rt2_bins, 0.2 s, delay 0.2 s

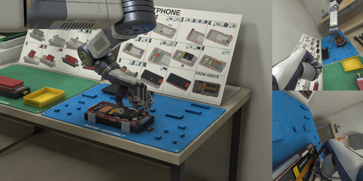R 450 -421 35, -43 -22 -87, 21 -97 15, 10, tips 17 29 106, 18 65 108, 6 43 74, -10 40 66, -22 39 59. L 676 9 265, -5 -20 -98, -3 98 -20, 0, tips 14 -39 123, 21 -48 125, 4 -49 124, -12 -51 122, -28 -53 110. Base. Camera -652 -806 561, 88 31 -36, 32 -95 -1

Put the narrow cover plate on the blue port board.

0 128 127 127 128 128 128 227 128 128 128 128 128 128 128 128 128 128 128 128 128 128 128 128 128 128 128 128 128 255 128 128 128 128 128 128 128 128 128 128 128 128 128 128 128 128 128 128
